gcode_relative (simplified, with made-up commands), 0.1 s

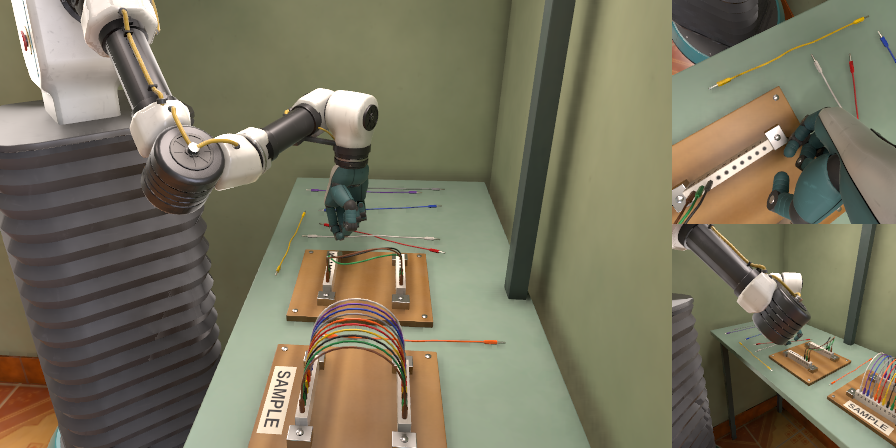R 286 -433 51, -20 -57 -79, 19 77 -61, 8, tips 17 31 106, 18 64 108, 6 43 74, -10 40 66, -22 39 60. Base. Camera -227 -1154 513, 51 74 -44, 82 -57 -1

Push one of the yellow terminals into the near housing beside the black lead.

G91 G1 X-5.1 Y6.6 Z-1.3 A2.5 B1.4 C3.0 S8.4
